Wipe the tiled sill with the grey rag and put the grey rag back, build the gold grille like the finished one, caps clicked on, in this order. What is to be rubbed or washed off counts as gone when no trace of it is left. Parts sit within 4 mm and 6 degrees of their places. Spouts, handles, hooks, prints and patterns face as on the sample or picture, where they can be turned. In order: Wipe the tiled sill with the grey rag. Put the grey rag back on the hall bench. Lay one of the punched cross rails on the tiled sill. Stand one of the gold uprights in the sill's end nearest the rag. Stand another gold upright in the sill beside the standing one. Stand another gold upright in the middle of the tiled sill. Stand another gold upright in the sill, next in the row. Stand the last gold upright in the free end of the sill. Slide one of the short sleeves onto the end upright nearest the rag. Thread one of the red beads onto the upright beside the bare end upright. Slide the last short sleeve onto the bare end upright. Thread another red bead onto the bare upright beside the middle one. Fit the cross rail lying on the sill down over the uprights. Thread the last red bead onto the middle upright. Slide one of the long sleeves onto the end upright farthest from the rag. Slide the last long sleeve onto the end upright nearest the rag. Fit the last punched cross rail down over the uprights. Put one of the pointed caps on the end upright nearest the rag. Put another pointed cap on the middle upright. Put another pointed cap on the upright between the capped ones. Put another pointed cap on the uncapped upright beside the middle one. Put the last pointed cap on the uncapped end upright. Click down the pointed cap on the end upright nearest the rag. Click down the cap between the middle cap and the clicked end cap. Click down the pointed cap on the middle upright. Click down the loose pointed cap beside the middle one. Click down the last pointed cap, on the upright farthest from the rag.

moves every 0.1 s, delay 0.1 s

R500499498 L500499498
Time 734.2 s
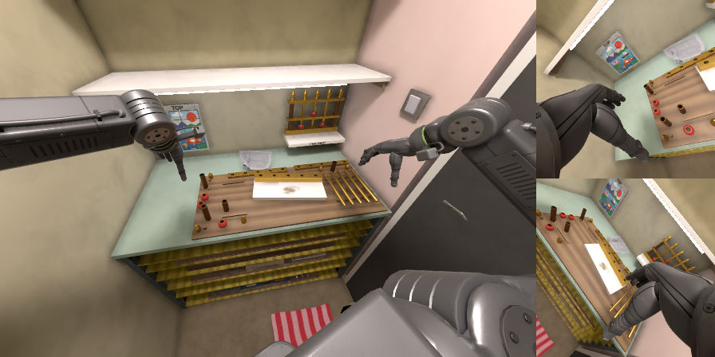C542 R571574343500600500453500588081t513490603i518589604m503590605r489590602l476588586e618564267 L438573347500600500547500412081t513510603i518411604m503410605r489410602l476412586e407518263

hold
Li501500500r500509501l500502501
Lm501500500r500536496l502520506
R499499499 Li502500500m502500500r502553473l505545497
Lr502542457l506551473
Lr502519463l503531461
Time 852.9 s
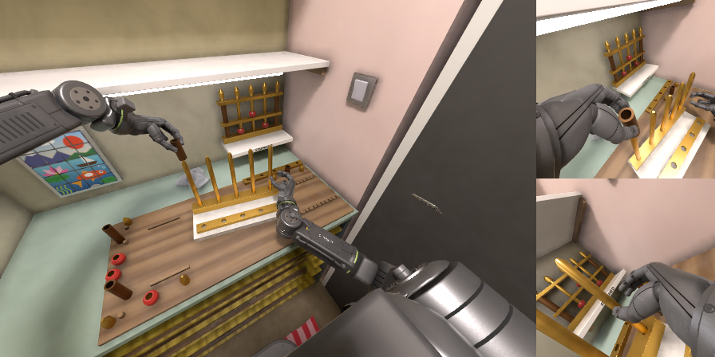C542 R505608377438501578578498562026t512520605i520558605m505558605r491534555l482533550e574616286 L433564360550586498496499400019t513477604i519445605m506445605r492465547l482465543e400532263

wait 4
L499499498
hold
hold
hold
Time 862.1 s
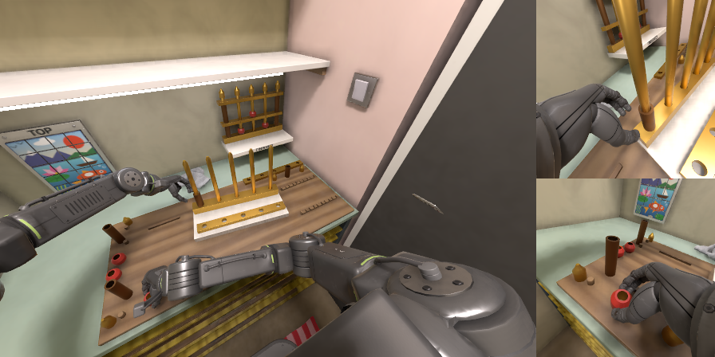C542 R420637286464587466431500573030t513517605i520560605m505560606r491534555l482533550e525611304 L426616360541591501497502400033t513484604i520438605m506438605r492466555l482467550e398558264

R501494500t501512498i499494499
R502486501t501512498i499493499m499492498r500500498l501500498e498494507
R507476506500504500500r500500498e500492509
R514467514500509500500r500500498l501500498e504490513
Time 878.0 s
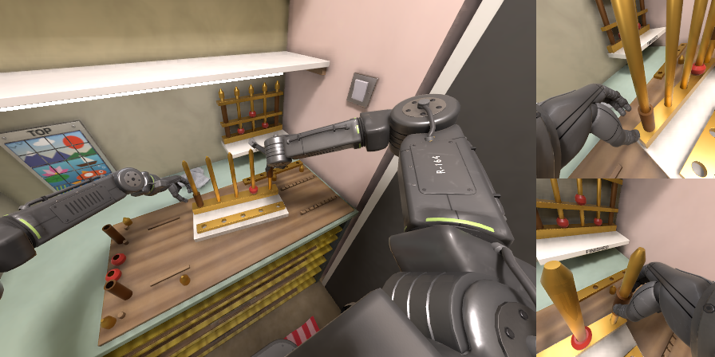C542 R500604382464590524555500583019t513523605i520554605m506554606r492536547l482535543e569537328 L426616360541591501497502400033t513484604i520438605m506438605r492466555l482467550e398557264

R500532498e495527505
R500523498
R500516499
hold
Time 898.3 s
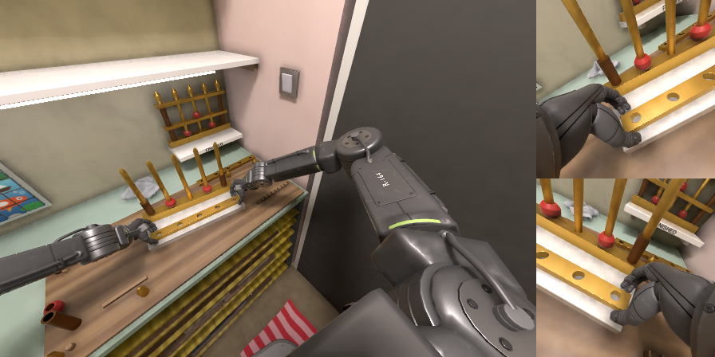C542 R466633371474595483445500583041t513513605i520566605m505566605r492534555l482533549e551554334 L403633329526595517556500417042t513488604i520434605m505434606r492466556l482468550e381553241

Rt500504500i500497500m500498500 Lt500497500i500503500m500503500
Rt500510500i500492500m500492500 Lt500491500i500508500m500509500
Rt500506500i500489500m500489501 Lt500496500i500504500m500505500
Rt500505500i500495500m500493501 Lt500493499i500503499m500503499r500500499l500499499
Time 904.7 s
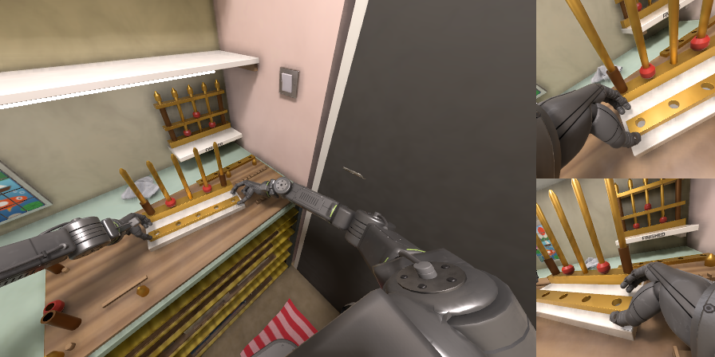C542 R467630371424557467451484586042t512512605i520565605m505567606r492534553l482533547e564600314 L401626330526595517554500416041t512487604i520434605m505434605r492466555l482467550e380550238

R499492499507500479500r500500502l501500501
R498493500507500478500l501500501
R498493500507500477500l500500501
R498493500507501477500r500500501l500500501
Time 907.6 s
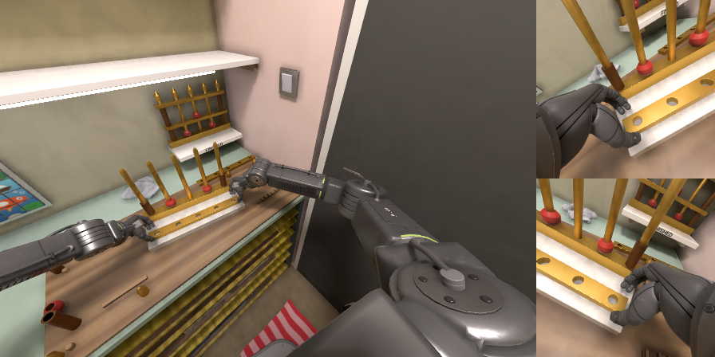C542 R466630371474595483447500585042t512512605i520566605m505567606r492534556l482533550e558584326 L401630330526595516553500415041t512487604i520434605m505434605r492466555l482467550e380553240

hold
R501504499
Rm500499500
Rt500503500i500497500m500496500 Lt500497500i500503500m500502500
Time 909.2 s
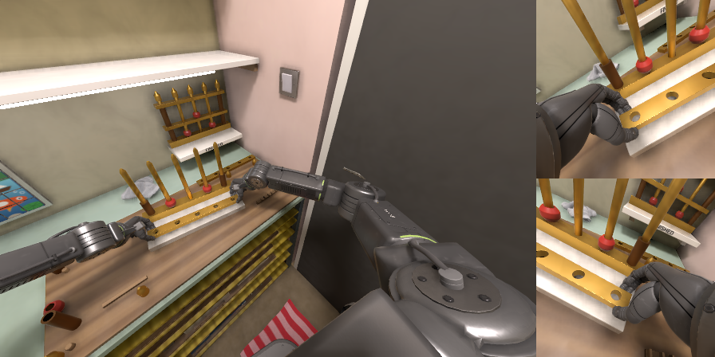C542 R466631371474595484447500585027t513520604i520560605m506560605r492534550l482534545e558585325 L401631330526595516553500415028t513480604i520440605m505440605r492467550l482467545e380554240

Lt501484496i499510498m500508498
L501499499t501482495i499511497m500508497r500499499
Rr499501499l500501499 Lt501481494m500509497r500499499l500499499
hold
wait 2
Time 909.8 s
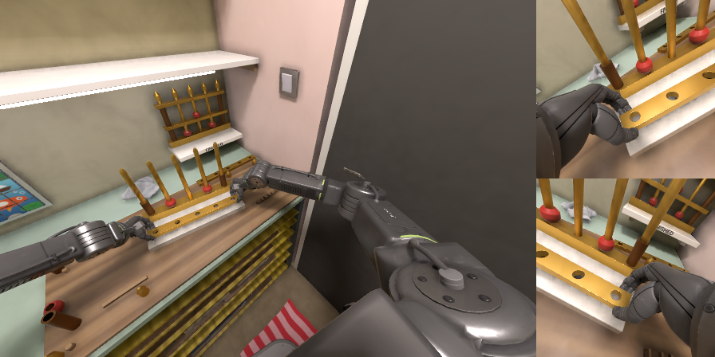C542 R466631371474595484447500585027t513520604i519560605m506560605r491535547l482535543e558585325 L401631330526595516553500415027t512480604i520441605m506440605r492465547l482465543e380553240

Rr500501499 Lr499499499l500499500
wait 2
R502483501499499500500e500490505 L503483498500499500500e501486501
R503467503498498500500e501483508 L505465498499498500500
R504449506498497500500e501476510 L507447500498498500500
R504439508497497500500e499473511 L508437501497497499500
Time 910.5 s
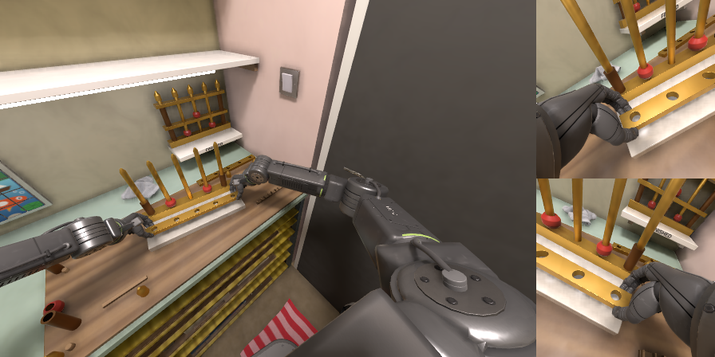C542 R466625371474595482446501584027t513520604i519559605m506560605r491536547l482535543e559583326 L402625330526595516554500416027t512480604i520441605m506440605r491464547l482465543e380550239

R503434511498497500500t500516495i500492498m500493497 L507432504
R502432513498498500500t500519495i499491498m499492497 L506431507498498499500
R499432515t500521494i499490498m499491497 L502431511498499500500
R496432516499499499500t500514496i499493498m500494498l500501500 L498432514
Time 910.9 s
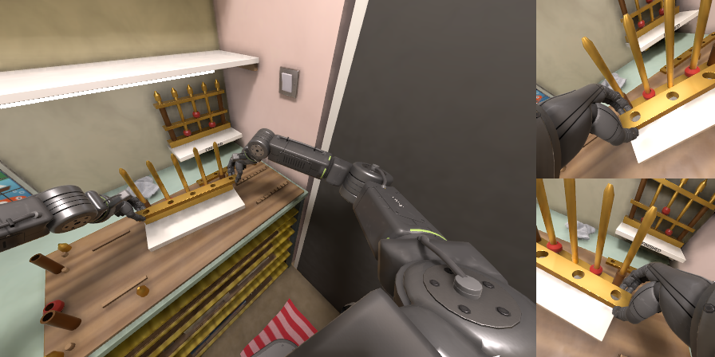C542 R467607374475595480444503583027t513520604i520559605m506559605r491536547l482535543e558574330 L404606331526595515556497417027t513480604i520441605m506440605r491464547l482465543e381538238

R492433517500499500500 L492434517e509474504
R488435518501500500500 L487436519501501500500e509479506
R483439519t500514497 L482440522e510483509
R479445520502502500500e463464506 L477447524502502500500e510490513
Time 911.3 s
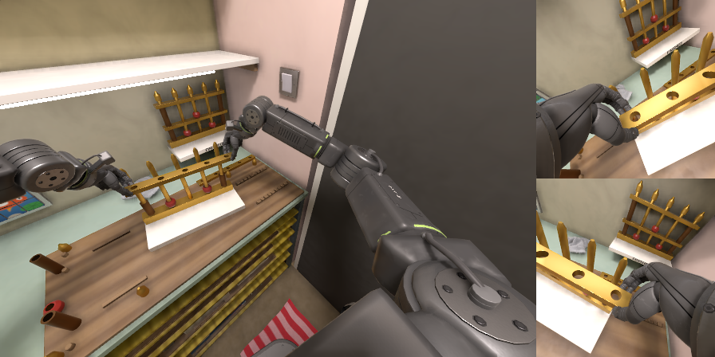C542 R464584381475595479443504582027t513520604i520560605m506560605r491536547l482536543e552564333 L401583338526595514556496417027t513480604i520441605m506440605r491464547l482465543e384529239

R477459519503502501500e464465503 L473461524503502501500e509497515
R477473517503503501500t500515496m499493498 L473476523503502501500e507505516
R482488513t500517495i499491498m499492498 L479491517503502501500e505507514
R488499508t501520494i499490498m499491497 L486501511
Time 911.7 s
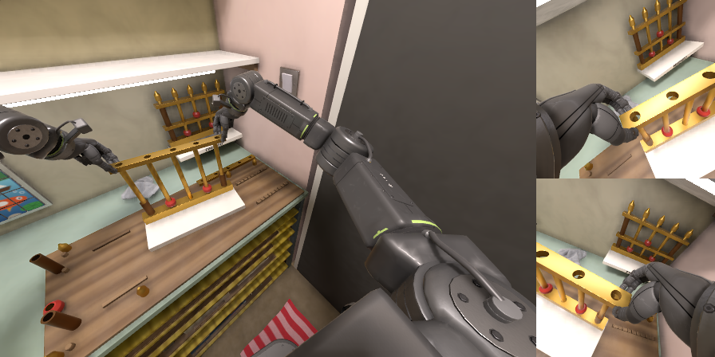C542 R458572387475595481445502583027t513520604i520559605m506560605r491536547l482536543e541554334 L394572345526595515555498416027t513480604i520441605m506440605r491464547l482465543e386527242

Rt501517495i499491498m500492497
Rt500514497i500493499m500494498
L500500499
R501500498501500500500
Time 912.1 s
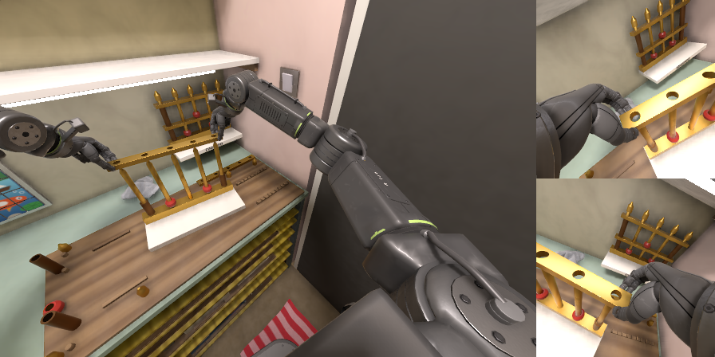C542 R454572389474595482446501584027t512520604i520560605m505560605r491536547l482536543e537552334 L390572348526595516554500416027t513480604i520441605m506440605r491464547l482465543e387528244

hold
hold
R501504499501500501500t501517495i499491498m500492498 L501503499501500500500
R501508499t501519494i498490497m500491497 L501507499501500501500
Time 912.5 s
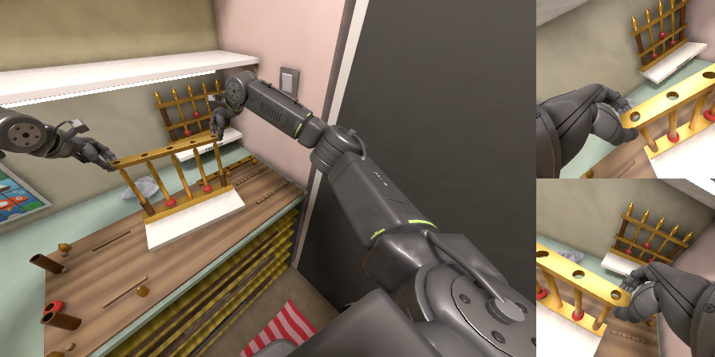C542 R454572389474595483446500584027t512520604i520560605m505560605r491536547l482536543e537553334 L390572348526595517554500416027t512480604i520441605m506440605r491464547l482465543e387529244

R501513499501500501500t501520494i498489497 L501512499
R500516499t500517496i499491498m499492498 L501515499
R500519499t500514496i500493498m499494498 L500519499
R500522499 L500523498
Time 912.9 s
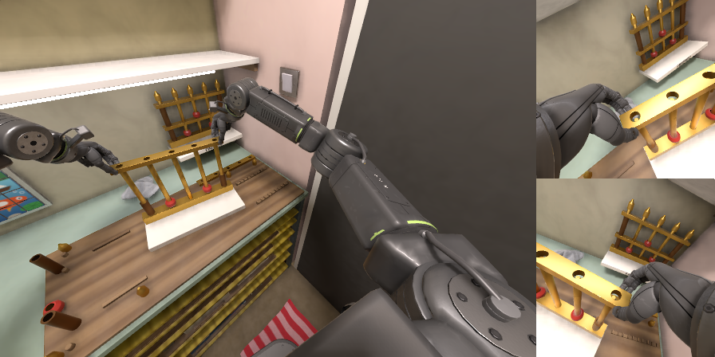C542 R454576389473595484446499584027t512520604i520559605m505560605r491536547l482536543e538555334 L390576348525595517554501416027t512480604i520441605m506440605r491464547l482465543e386530244

R501530499 L501530498
R501537499 L501538498
R502544498 L501544498e499518506
R502546498 L501546499e500519507
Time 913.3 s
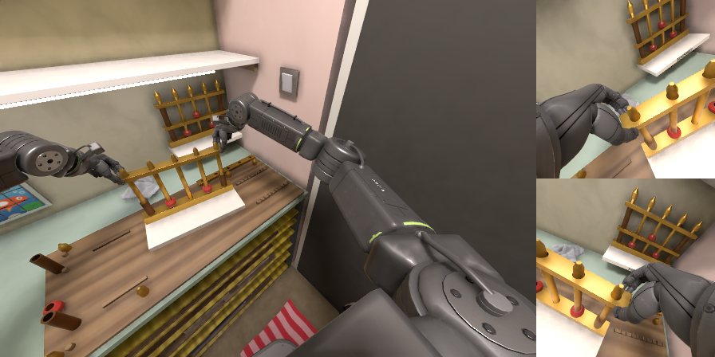C542 R454586389473595484446499584027t512520604i520560605m505560605r491536547l482536543e539560334 L390586348525595517554501416027t512480604i520441605m506440605r491464547l482465543e386534245

R501547498 L501546498e501519509
R501545499 L501545498e501521509
R501540499 L501540498e502518508
R501534498 L501534498
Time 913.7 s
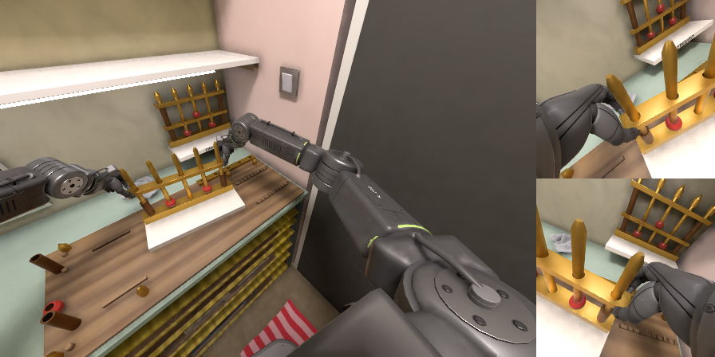C542 R454601389473595484446499584027t512520604i520560605m505560605r491536547l482536543e540567333 L390601348525595517554501416027t512480604i520441605m506440605r491464547l482465543e385539247

R501525498 L501525498
R501517498 L501518498
R501510499
hold
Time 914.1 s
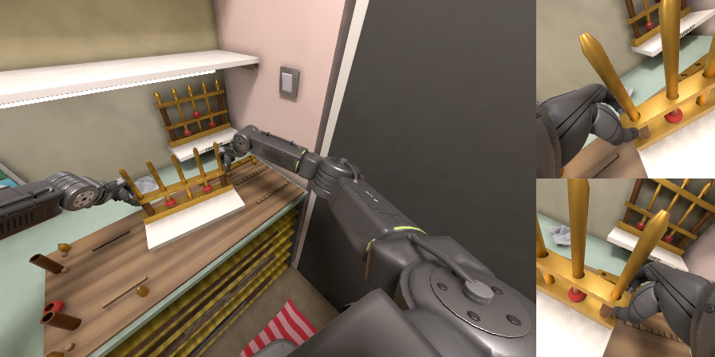C542 R454610389473595484446499584027t512520604i520560605m505560605r491536547l482536543e540571332 L390610348525595517554501416027t512480604i520441605m506440605r491464547l482465543e386543248

R501501499
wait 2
Rt500507499i499496500m500497500 L501500499t500490498i500505499m500505498
Rt500499500i500499500m500499500 Lt499500500i500501500m500501500
Ri500501500m500501500 Lt500501500i500499500m500499500
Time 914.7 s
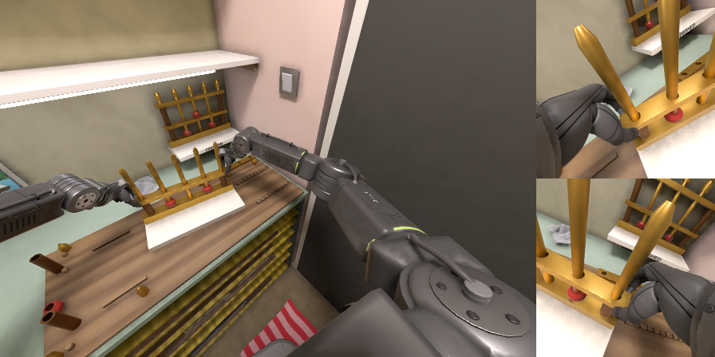C542 R454610389473595484446499584028t512519604i520560605m505560605r491536547l482536543e540572332 L390610348525595517554501416028t512480604i520440605m506440605r491464547l482465543e386544249

Rt500499500i500502500m500502500 Lt500501500i500498500m500498500
Rt500499500i500503500m500503500 Lt500501500i500498500m500497500
Rt500498500i500503500m500503500 Lt500502500i500497500m500497500
Rt500497500 Lt500503500i500497500
Rt500497500r500500503l500498502 Lt500503500r500500501l500501502
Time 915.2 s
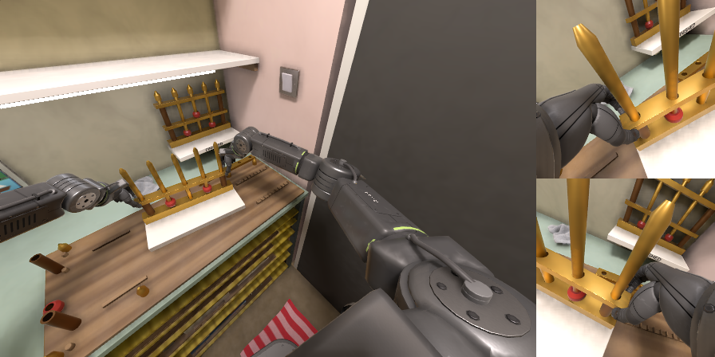C542 R454611389473595484446499584034t512517604i520563605m505563605r491536547l482536543e540572332 L390610348525595517554501416033t512483604i520437605m506437605r491464547l482465543e386544249

Ri500501500m500501500r500499503l500499502 Lm500499500r500501503
Rr500498506l500499503 Lr501503504l501502504
R503498500r500499504 L498498497t500501500r500501505l500501503
R507497502r500500503l501498503 L493496493
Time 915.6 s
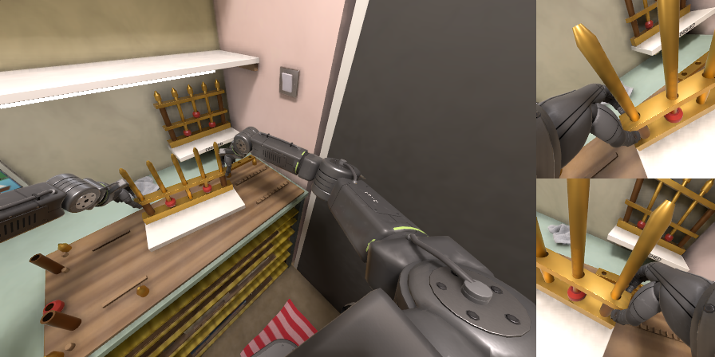C542 R454611389473595484446499584038t512514604i520564605m505564605r491535550l481534545e540572332 L390610348525595517554501416038t512486604i520435605m506436605r491465549l481466545e386544249

R513495505r500500502l501499503 L484493486501499500500r500499503l500500501
R519493509l501499503 L474490477501497499500r500500502l501500501
R521492510r500500502e508493502 L468489465503493498500t500503500i500497500m499497500r500500502l501500501e483494466
R518492509r500500501 L467491452505486497500l500500501
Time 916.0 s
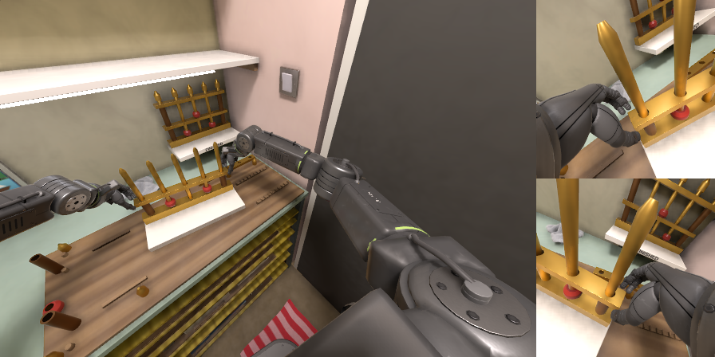C542 R457610391473595484446499584038t512514604i520565605m505565605r492534554l482533549e542571332 L386609344525595518555502416038t512486604i520435605m506435605r492466554l482467548e383544244

R512494506 L470495441507481496500m500497500l500500501
L474500434508478495500l500500501
R503499500 L477504431508477494500
L479508431509476494500
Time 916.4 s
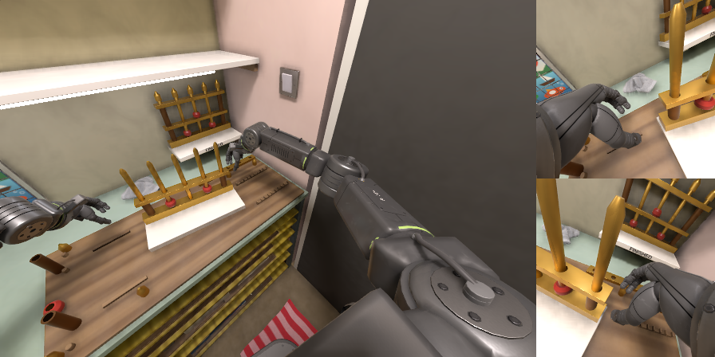C542 R462608394473595484446499584038t512514604i520565605m505565605r492534555l482532550e544570332 L375607328524593529569504427044t512489604i520433605m505432605r492466555l482467549e376543227

L481511431509476494500
L482513432509476494500
R501499499 L483517433509476494500
L483520435509476495500
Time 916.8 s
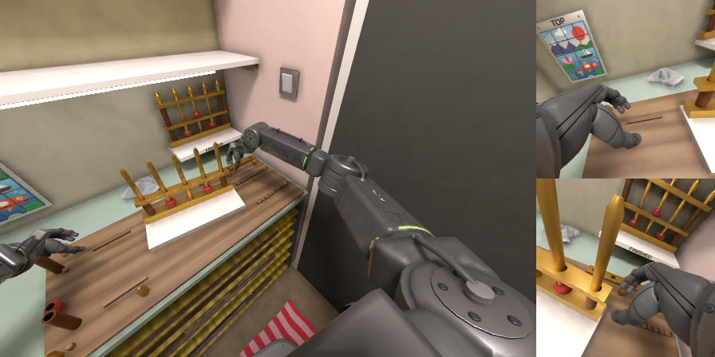C542 R462608394473595484446499584038t512514604i520565605m505565605r492534555l482532550e544570333 L370610310521588542584506445044t512489604i520432605m506432605r491466555l482467549e374550204

L483524437508476495500
L484526441508476495500
L486529449508478495500
L489529460507481495500
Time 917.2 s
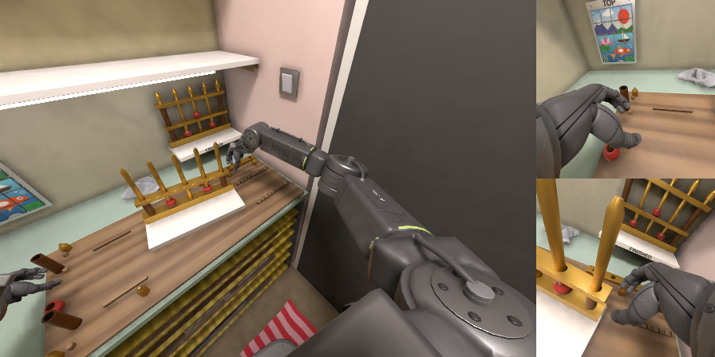C542 R462608394473595484446499584038t512514604i520565605m505565605r492534555l482532550e544570333 L363616290513582555595504470044t512489604i520432605m506432605r491466555l482467549e377555187

L493527473506485496500
L496521484504489497500
L498514492502493499500
L500507496
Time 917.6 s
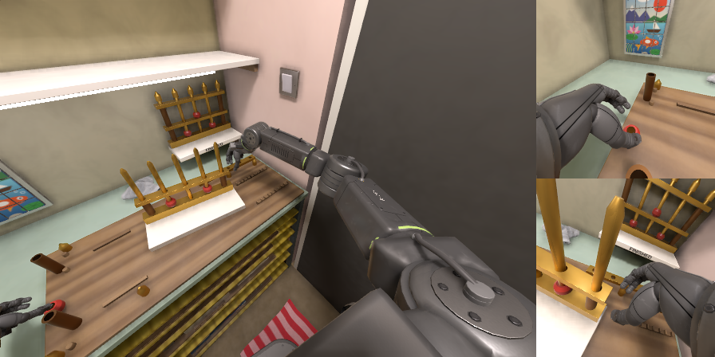C542 R462608394473595484446499584038t512514604i520565605m505565605r492534555l482532550e544570333 L359626278505577564600501492044t512489604i520432605m506432605r491466555l482467549e379556182

hold
L501500499500499500500
hold
hold
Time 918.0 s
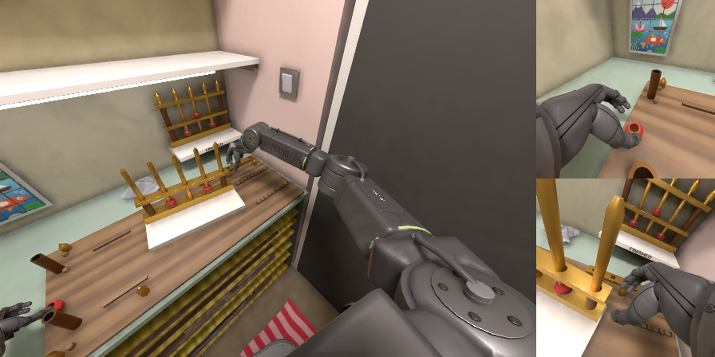C542 R462608394473595484446499584038t512514604i520565605m505565605r492534555l482532550e544570333 L359628277503577564600500495044t512489604i520432605m506432605r491466555l482467549e379557183

hold
L501505501
L501511502
L501519504
L502523505
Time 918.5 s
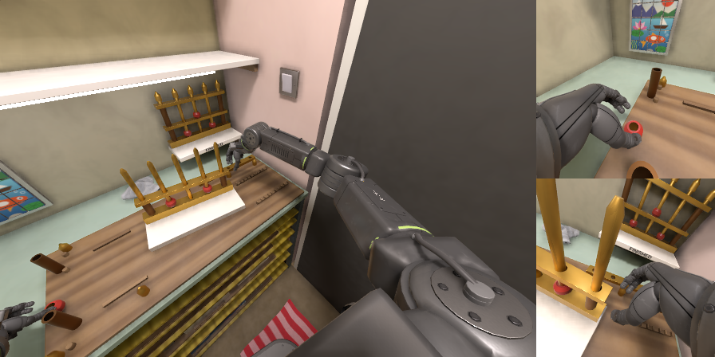C542 R462608394473595484446499584038t512514604i520565605m505565605r492534555l482532550e544570333 L359630277503577564600500495044t512489604i520432605m506432605r491466555l482467549e378557184

L502521505
L502517504
L501510502
L501505501
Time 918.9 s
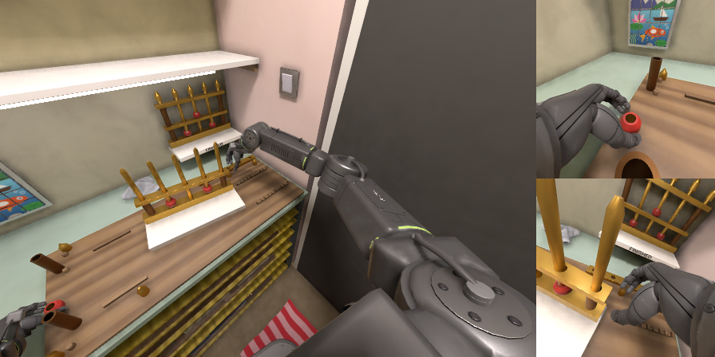C542 R462608394473595484446499584038t512514604i520565605m505565605r492534555l482532550e544570333 L359637279503577564600500495044t512489604i520432605m506432605r491466555l482467549e377559189

hold
Lt500497500i500503500m500503500l501501501
Lt500495500i500505500m500508500
Li500505500m500510500
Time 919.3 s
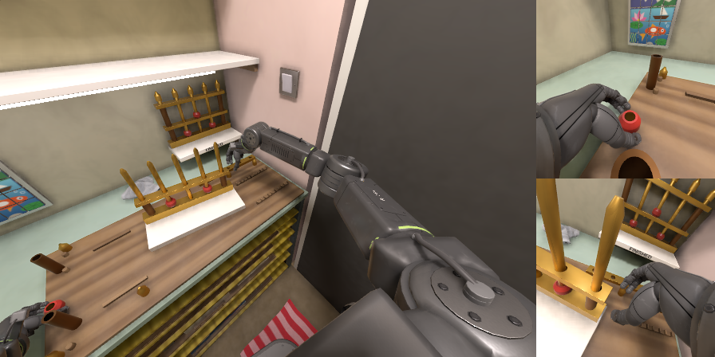C542 R462608394473595484446499584038t512514604i520565605m505565605r492534555l482532550e544570333 L359638279503577564600500495043t512488604i520433605m506432605r492466555l482467550e377560190

Lt500496500i500505500m500505500
Lt500496500i500505500m500503500
Lt500496500i500504500m500502500
Lt500499500i500501500m500501500
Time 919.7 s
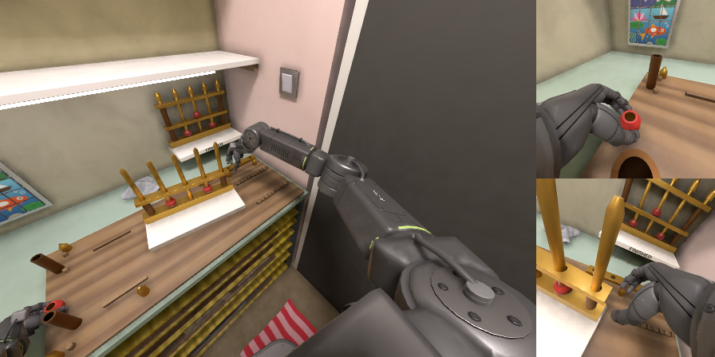C542 R462608394473595484446499584038t512514604i520565605m505565605r492534555l482532550e544570333 L359638279503577564600500495030t512483605i520440606m506441605r492466555l482467550e377560190

Lt501493499i499503499m500503499r500500499l500500499
Lt501488498i499505499m499506498r500500497l500500498
Lt501487497i499506499l501500498
L501498499t501486497i499507499m500508498l501500498
L501493499i499508498r500500498l501500498
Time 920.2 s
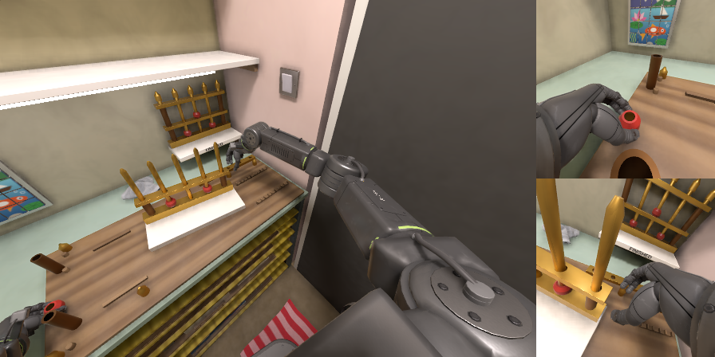C542 R462608394473595484446499584038t512514604i520565605m505565605r492534555l482532550e544570333 L359638279503577564600500495028t513482604i520441605m505441605r492466553l482467548e377560190

L501485500r500500498l500500498
L502471503i499507498r500500498l500500498
L503458508
L506447516r500500498l500500498
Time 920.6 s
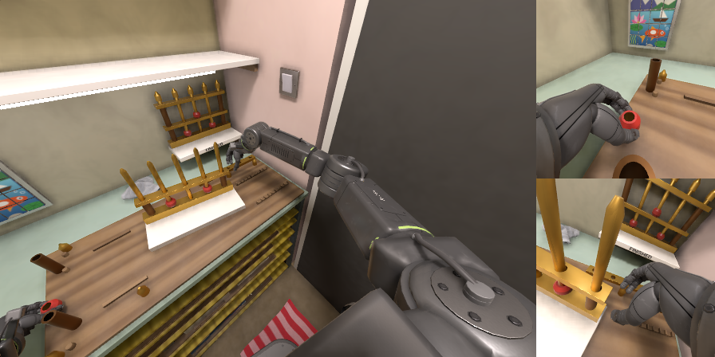C542 R462608394473595484446499584038t512514604i520565605m505565605r492534555l482532550e544570333 L359634279503577564600500495027t513482604i520442605m506442605r492466551l482467546e377559188

L509440523500499499500
L513438530
L516438534r500499498l500499499
L519440538
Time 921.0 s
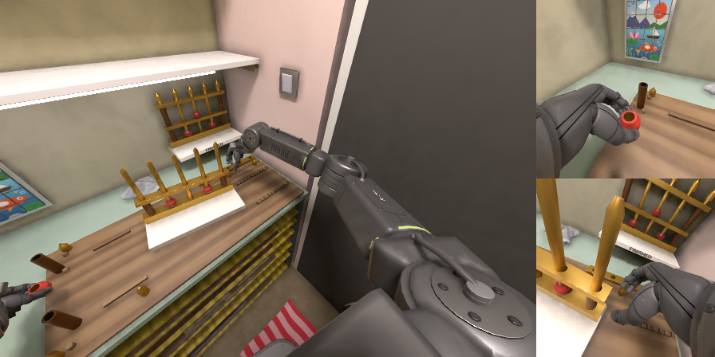C542 R462608394473595484446499584038t512514604i520565605m505565605r492534555l482532550e544570333 L361617286503577564600500496028t513482604i520442605m506442605r492466549l482467544e377556187

L522442540501500500500
L525445542501499500500
L527448544
L530451546e497482554
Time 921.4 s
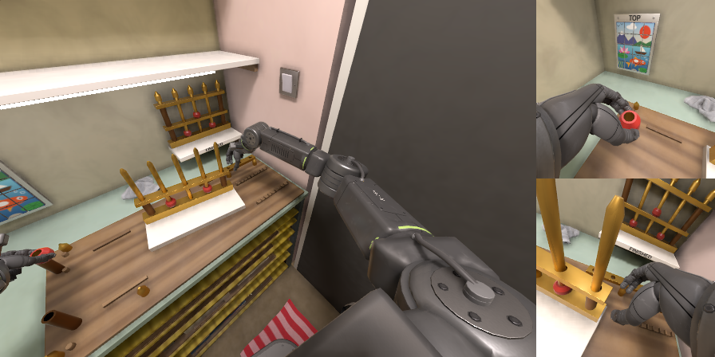C542 R462608394473595484446499584038t512514604i520565605m505565605r492534555l482532550e544570333 L367598298503576564600499497027t513482604i520442605m506442605r492465548l482466543e375553196

L532453547500499501500e500479558
L535456548e505473562
L536458548500499500500e510466561
L538461549501499500500t500487497i500506499r500499499l500499499e517456561
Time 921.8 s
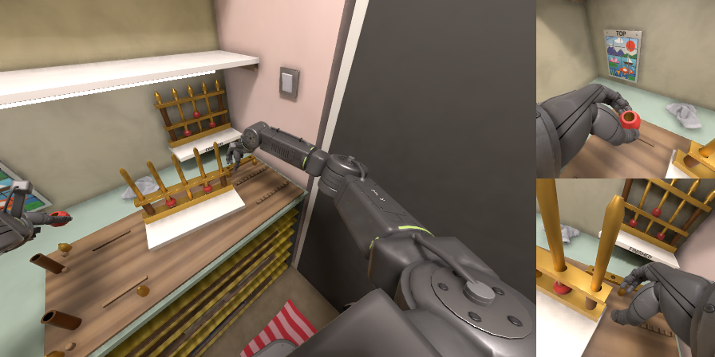C542 R462608394473595484446499584038t512514604i520565605m505565605r492534555l482532550e544570333 L375585311502577564600499498027t513482604i520442605m506442605r492465548l482466543e374546213

L540464549e525451562
L542467550500498501500e534446562
L543471551500498501500e542447560
L545474551e550450559
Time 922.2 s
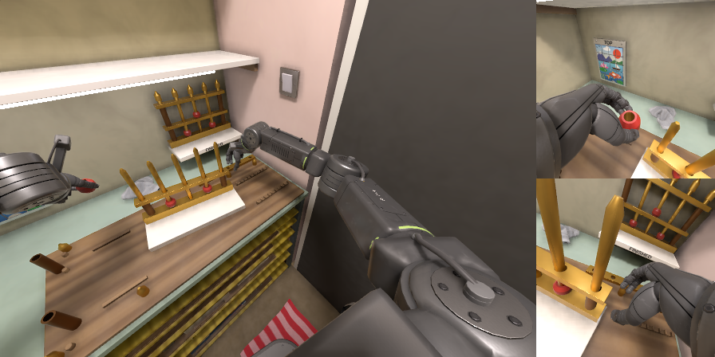C542 R462608394473595484446499584038t512514604i520565605m505565605r492534555l482532550e544570332 L388572330501576564600499499028t512482604i521442605m506442605r492464547l482465542e380532233

L545478551501498500500e553460556
L547482551e554475555
L548488551500498500500e558484554
L549495550e557496552
